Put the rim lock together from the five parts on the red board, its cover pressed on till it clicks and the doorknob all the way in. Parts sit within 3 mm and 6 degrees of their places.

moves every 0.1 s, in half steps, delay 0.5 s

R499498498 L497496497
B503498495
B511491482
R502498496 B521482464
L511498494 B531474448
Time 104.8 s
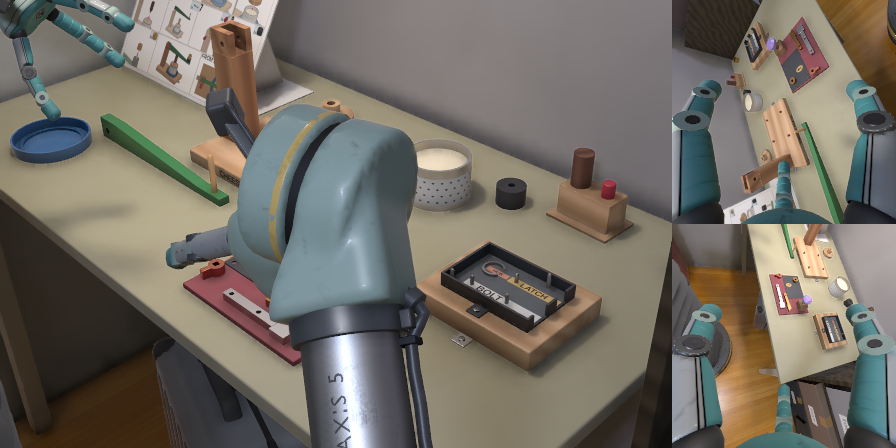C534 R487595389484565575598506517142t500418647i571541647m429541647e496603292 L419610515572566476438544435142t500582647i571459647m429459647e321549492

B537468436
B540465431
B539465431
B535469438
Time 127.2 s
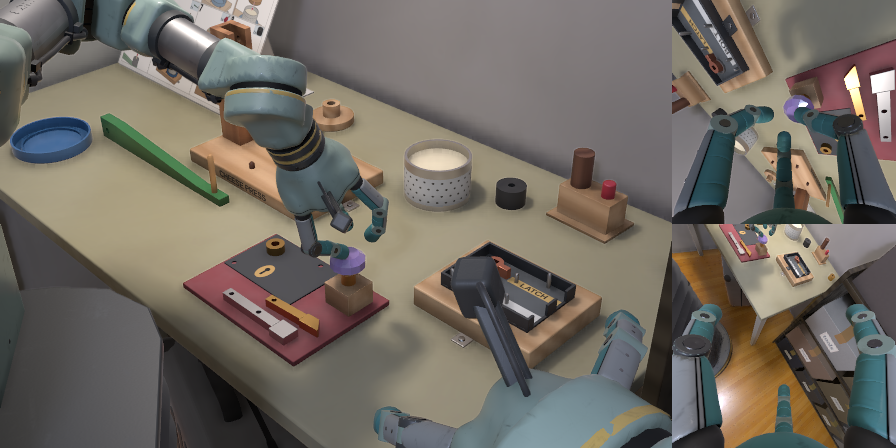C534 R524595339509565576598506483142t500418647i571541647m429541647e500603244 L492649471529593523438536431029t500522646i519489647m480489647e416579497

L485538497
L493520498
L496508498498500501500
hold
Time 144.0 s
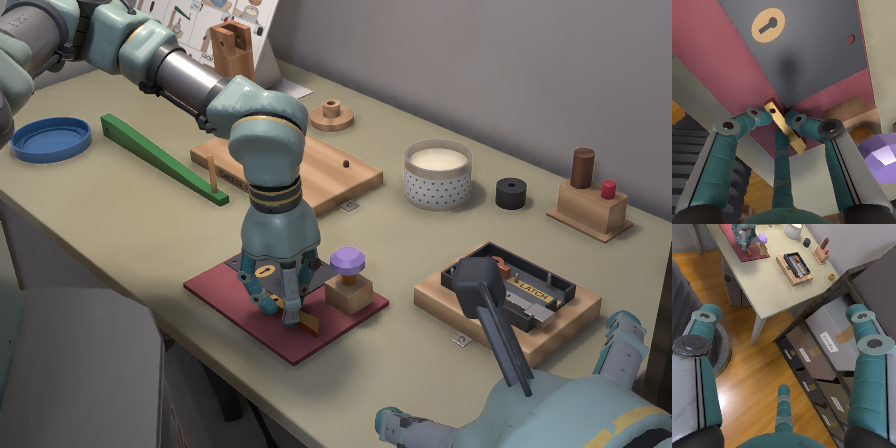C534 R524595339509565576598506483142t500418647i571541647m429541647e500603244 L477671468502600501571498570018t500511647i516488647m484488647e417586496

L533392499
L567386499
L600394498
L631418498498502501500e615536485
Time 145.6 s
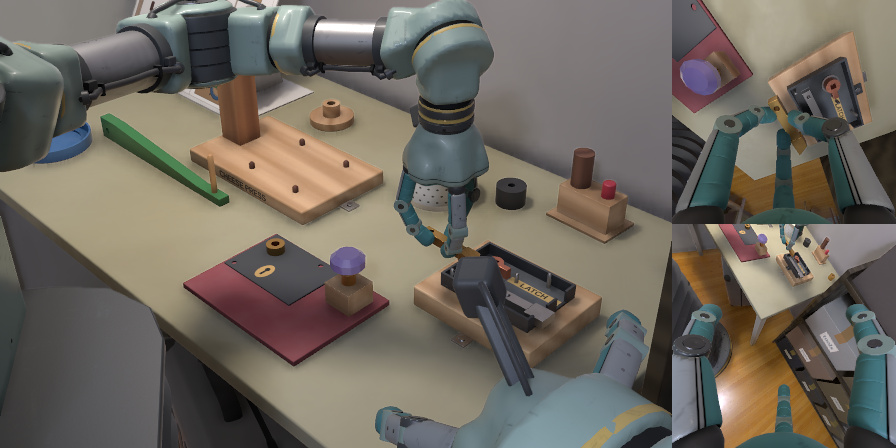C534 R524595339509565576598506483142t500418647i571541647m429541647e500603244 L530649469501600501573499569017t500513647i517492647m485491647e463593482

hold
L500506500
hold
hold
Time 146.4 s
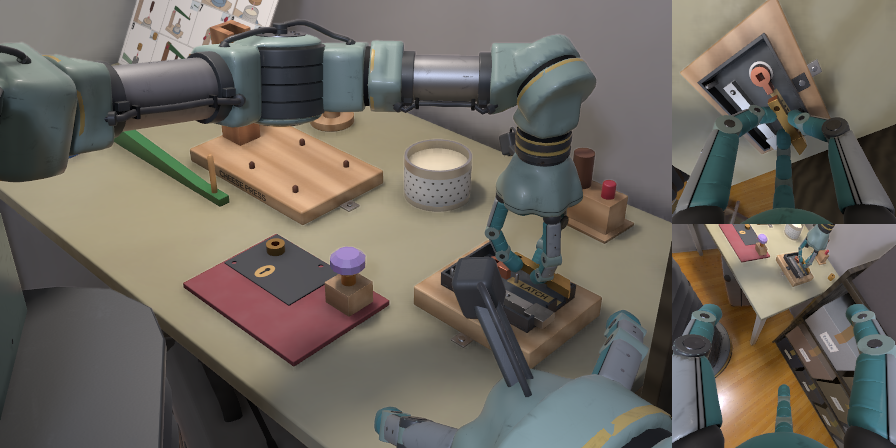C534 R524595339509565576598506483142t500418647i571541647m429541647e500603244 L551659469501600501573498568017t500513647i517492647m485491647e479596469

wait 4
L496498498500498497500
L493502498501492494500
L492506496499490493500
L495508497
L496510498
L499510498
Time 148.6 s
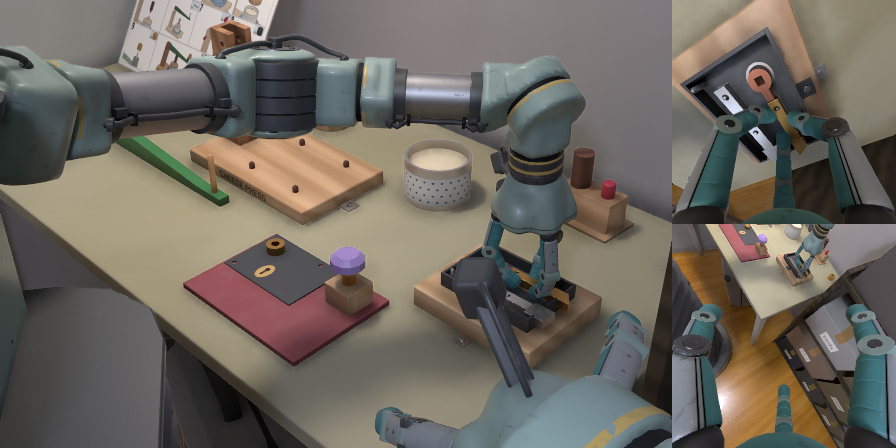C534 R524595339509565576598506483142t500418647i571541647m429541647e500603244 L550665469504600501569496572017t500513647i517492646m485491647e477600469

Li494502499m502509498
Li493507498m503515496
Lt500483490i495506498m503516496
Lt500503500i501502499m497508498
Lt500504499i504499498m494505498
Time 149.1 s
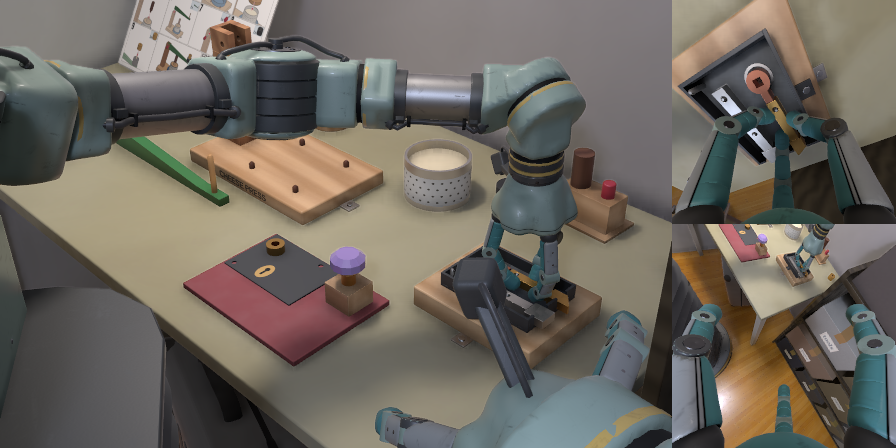C534 R524595339509565576598506483142t500418647i571541647m429541647e500603244 L551664470504600502569496572018t500509646i516488647m484486648e477600469

Lt500503498i507496498m492501498
Lt500498497i509493500m490495500
Lt500493497i503497501m492490502
Lt500489497i499499502m496486504
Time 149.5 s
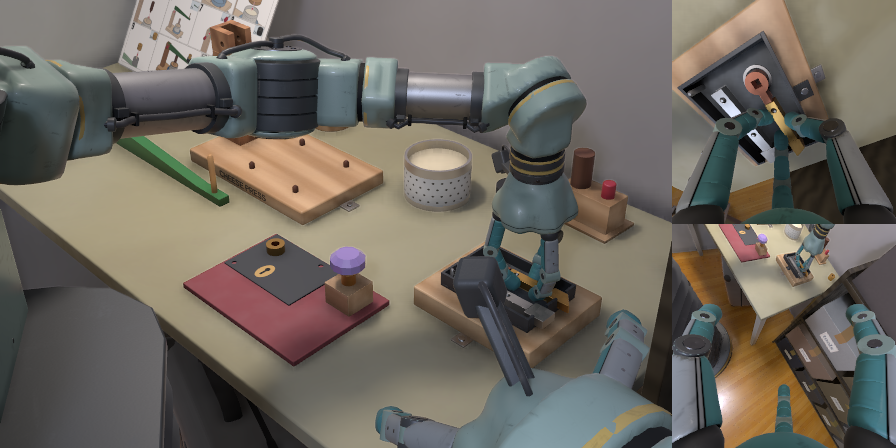C534 R524595339509565576598506483142t500418647i571541647m429541647e500603244 L551664470504600502570496572018t500510646i515488648m484487648e477600469

Lt500486497i494502502m503491503
Lt500484497i491504502m510496502
Lt500485496i492504501m513500501
Li499501500m514504499
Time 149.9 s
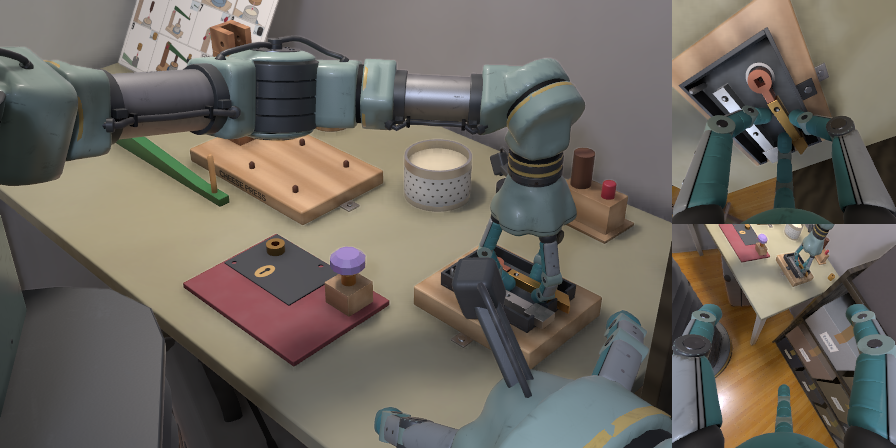C534 R524595339509565576598506483142t500418647i571541647m429541647e500603244 L550665469504600501569496572030t500515645i522484646m476487646e477600469

Lt500489492i503500498m514511496
Lt500493492i509498498m507515494
Lt500499495i510498498m497510497
Lt500500494i511498498m488504498
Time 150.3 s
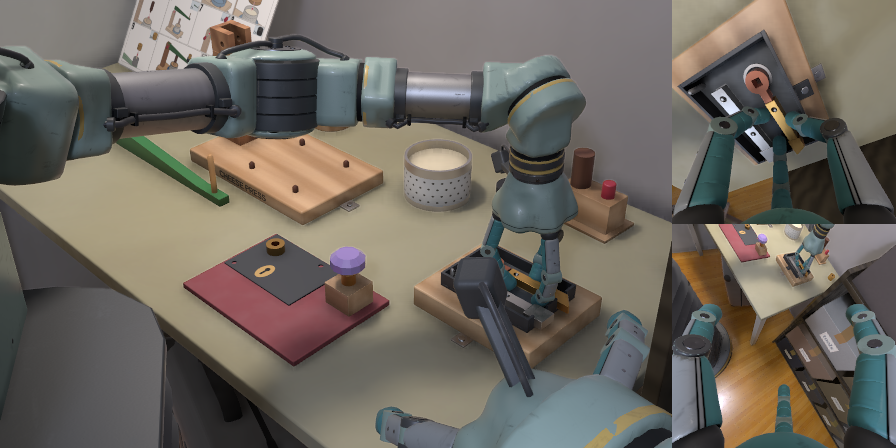C534 R524595339509565576598506483142t500418647i571541647m429541647e500603244 L551664470505600501569496572026t500509647i516486649m478478650e477600470

Li507498500m487501499
L492480499502502499500t500497498i500500501m496501500
L488454505503504497500t500498502i494501501m506500501
L466436515508512491500t500499502i496501500m507500501
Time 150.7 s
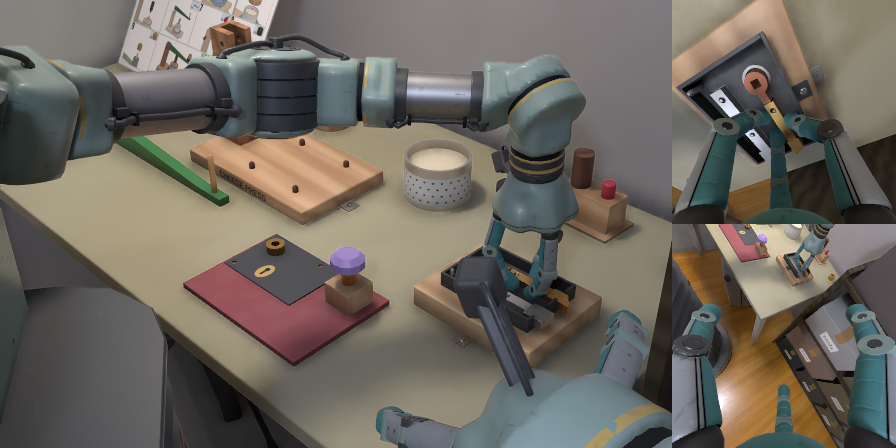C534 R524595339509565576598506483142t500418647i571541647m429541647e500603244 L551664470504600501569496572018t500510646i519485647m490486647e477600470

L434436527516520484500t500503501i499500499m503497500
L406448537523528478500t500512501i505498500m494498500
L381460544534534472500i503500500m493499500
L368470548542542465500t500509501i501502500m493501500
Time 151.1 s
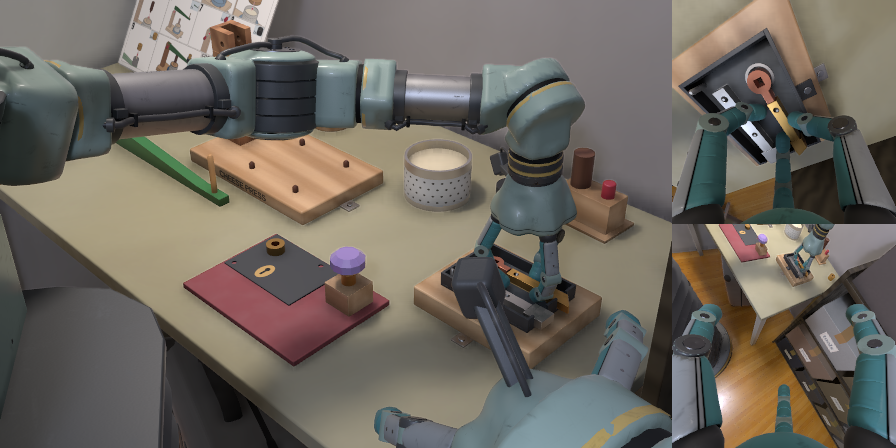C534 R524595339509565576598506483142t500418647i571541647m429541647e500603244 L550664469504600501570496572029t500514644i525484647m481487646e476600470

L355476551548548468500i497503500
L345480551551554471500i497503500
L339482553544558487500i497502500
L337484555532560504500
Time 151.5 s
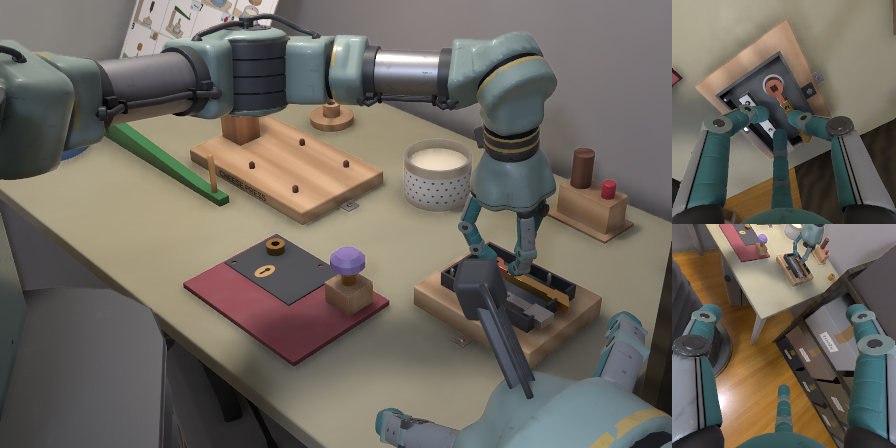C534 R524595339509565576598506483142t500418647i571541647m429541647e500603244 L541655474513599509576484564031t500519646i524484646m484486646e461596483

L338488559515562527500m500501500
L341494562496562545500
L343504565482560557500
L348514567470558561500
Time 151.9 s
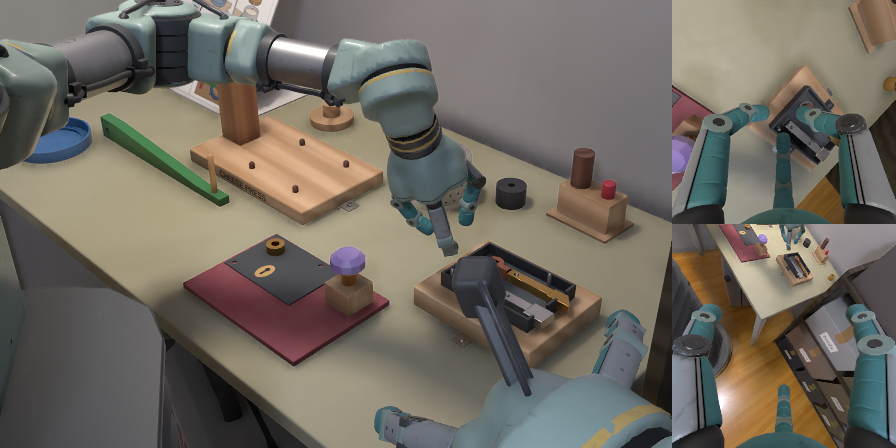C534 R524595339509565576598506483142t500418647i571541647m429541647e500603244 L521652483533590527583458537035t500525646i523487646m479487646e433591494

L362532560468550555500
L383550550469544547500
L416558533477532532500
L449556519485522520500
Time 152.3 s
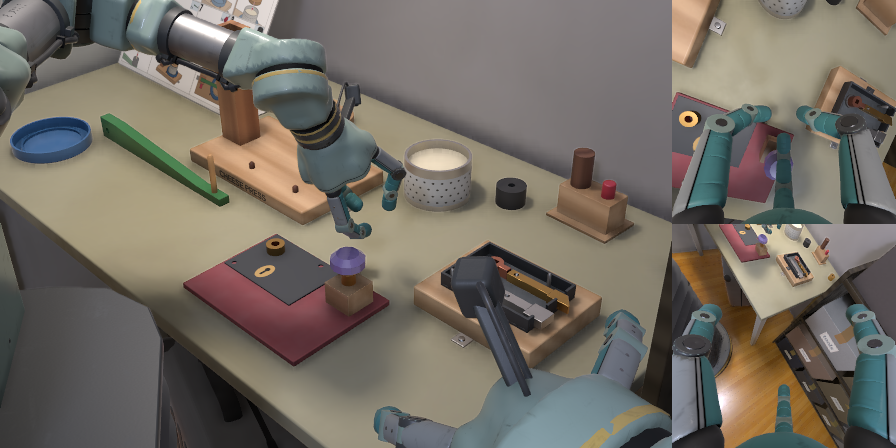C534 R524595339509565576598506483142t500418647i571541647m429541647e500603244 L497651491530592524595468505034t500525646i521487646m479487646e412578497

L475540508
L488524502
hold
hold
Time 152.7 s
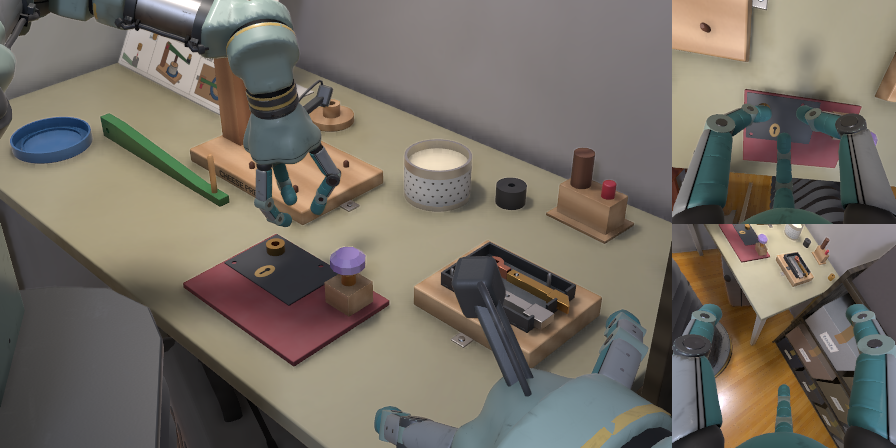C534 R524595339509565576598506483142t500418647i571541647m429541647e500603244 L476657500506600504598495482034t500525646i521487646m479488646e406574496

hold
hold
hold
hold
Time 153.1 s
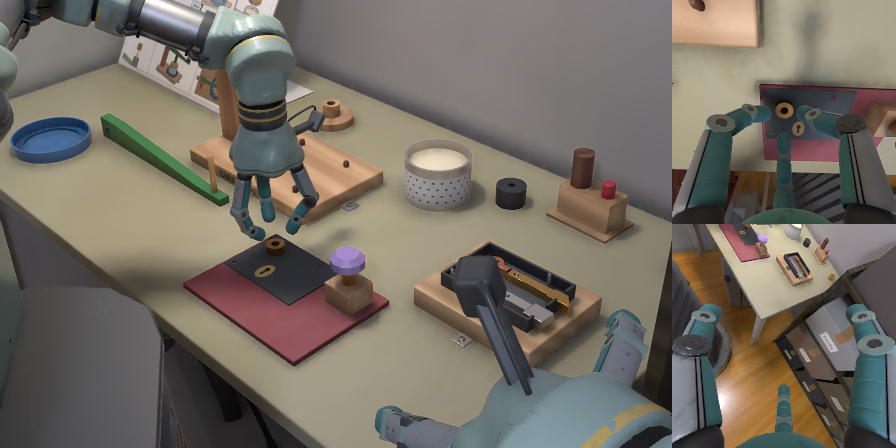C534 R524595339509565576598506483142t500418647i571541647m429541647e500603244 L471663502500600500597500476034t500525646i521487646m479488646e407575497

L500496497
L502496496
hold
hold
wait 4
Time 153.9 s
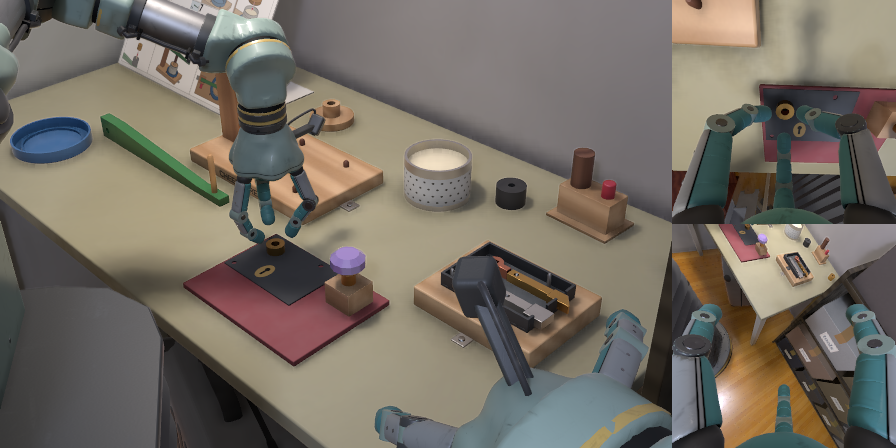C534 R524595339509565576598506483142t500418647i571541647m429541647e500603244 L471664502500600500597500476034t500525646i521487646m479488646e407575497

hold
L497506500
L497518500
L497528500
L499532498
L499528498
L497522497
hold
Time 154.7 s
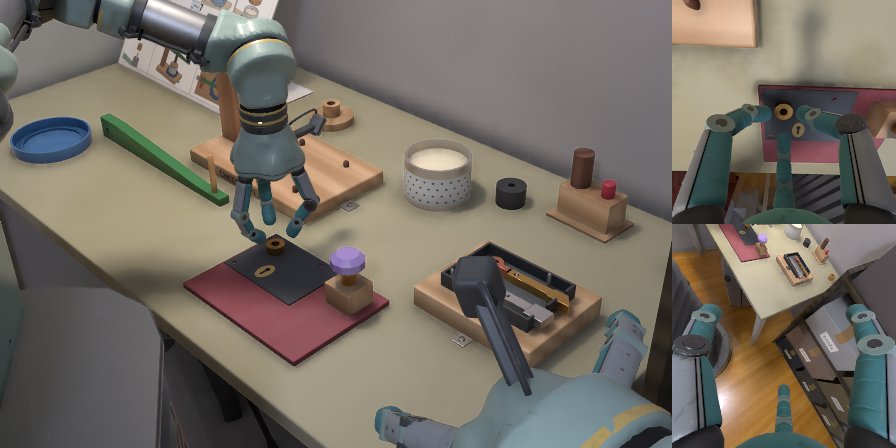C534 R524595339509565576598506483142t500418647i571541647m429541647e500603244 L471664502500600500597500476034t500525646i521487646m479488646e407575497

L499506498
L499500498
hold
hold
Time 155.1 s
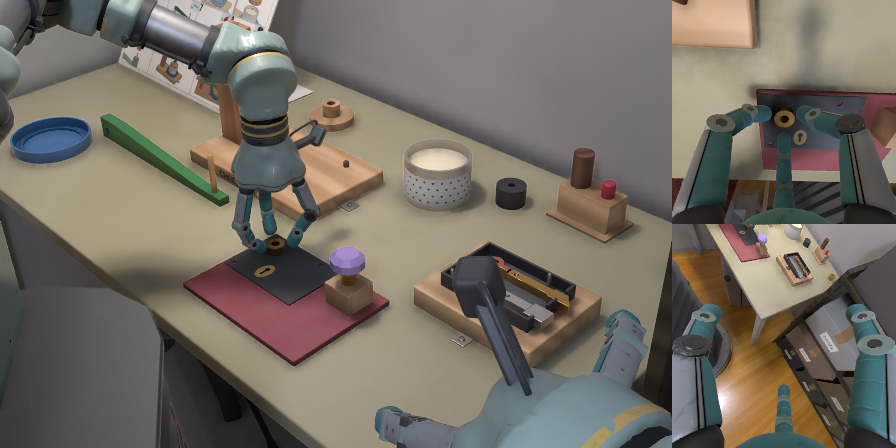C534 R524595339509565576598506483142t500418647i571541647m429541647e500603244 L471669502500600500597500476034t500525646i521487646m479488646e409577497

Lt500496500i497502500m503502500
hold
Lt500496500m503502500
Lt500496500i496502500m503502500
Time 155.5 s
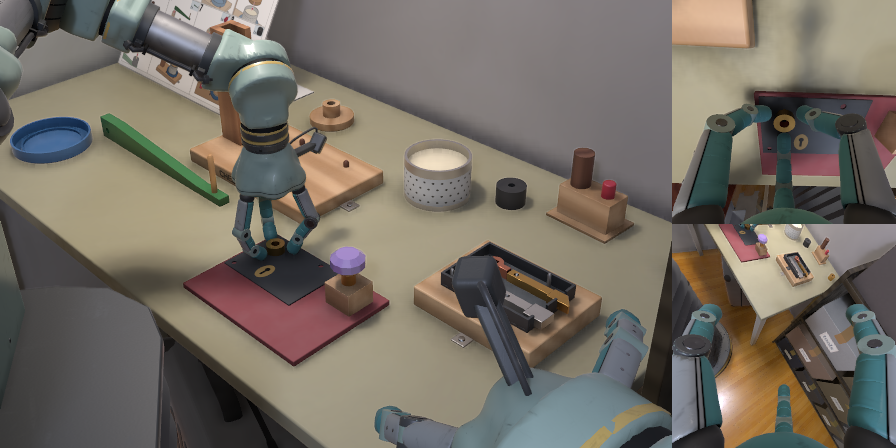C534 R524595339509565576598506483142t500418647i571541647m429541647e500603244 L471670502500600500597500476034t500525646i521487646m479488646e409578497

Lt500496500i496502500m503502500
Lt500496500i499501500m503502500
Lt500501500i501500500m504502500
Lt500494497i492505496m507504496
Lt500481490i477513486m522513486
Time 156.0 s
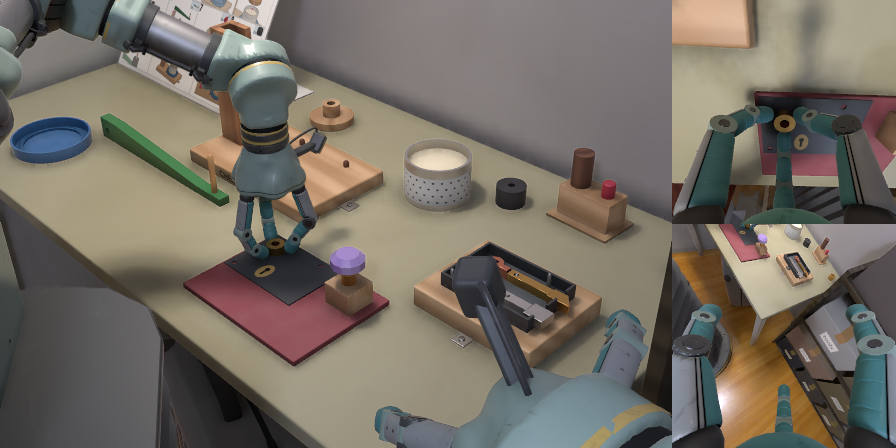C534 R524595339509565576598506483142t500418647i571541647m429541647e500603244 L471670502500600500597500476026t500520646i519489646m482490646e409578497

Lt500471482i467519474m532519474
Lt500477487i474515482m526515481
Lt500479488m525515482
Li475516482
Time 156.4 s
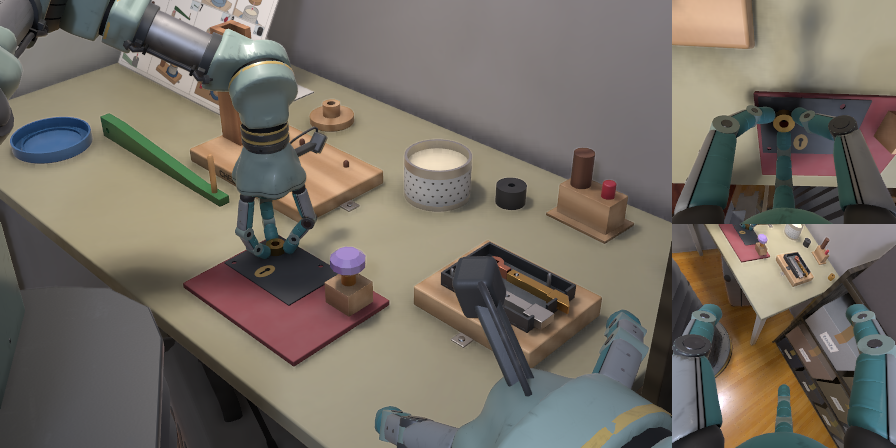C534 R524595339509565576598506483142t500418647i571541647m429541647e500603244 L471670501500600500597500476022t500519646i517490646m484491646e409578497

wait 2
L499476498
L502452499
L509416495
L522388489498500501500
L549374480497500500500
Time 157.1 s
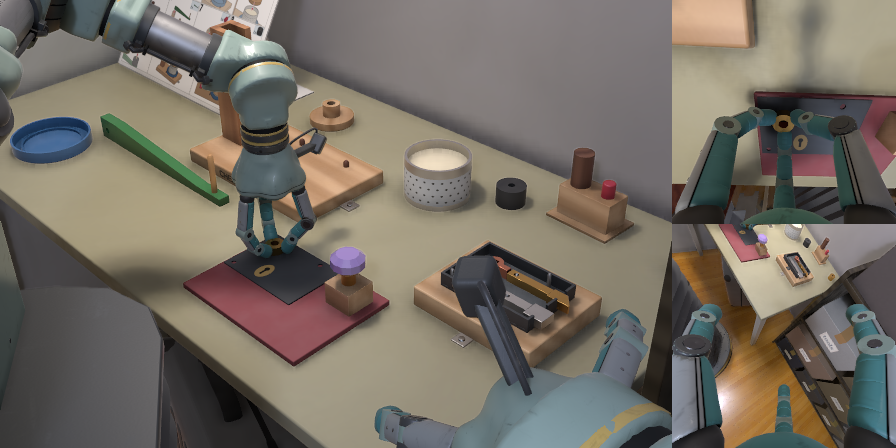C534 R524595339509565576598506483142t500418647i571541647m429541647e500603244 L471671502500600500597500476018t500516645i515491645m485493645e409578497

L581378472t500476486i473519479m529515478
L613404461t500473483i470520475m532517474
L636438454497500500500t500471481i467522471m535518470
L650472448496500498500e646566488
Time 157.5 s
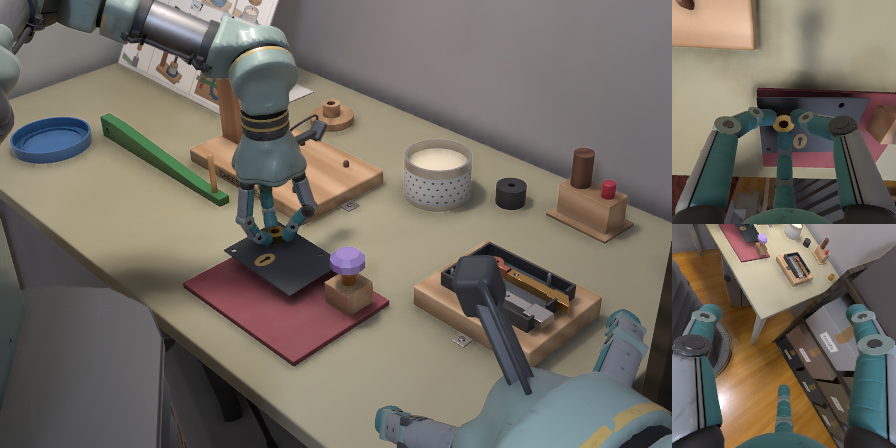C534 R524595339509565576598506483142t500418647i571541647m429541647e500603244 L472662501500600500597500476018t500516645i514491645m485493645e407575497

L655496446
L657514445496502498500m534518471
L657524445
L655530446
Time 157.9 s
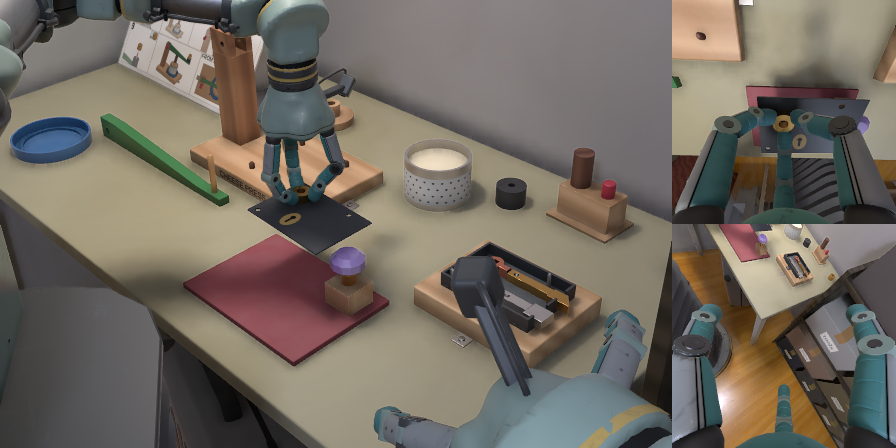C534 R524595339509565576598506483142t500418647i571541647m429541647e500603244 L487646497500600499597500475017t500516645i515491645m486493645e416580497

L654532447499500498500
L642532449499500498500
L626528455
L593526464
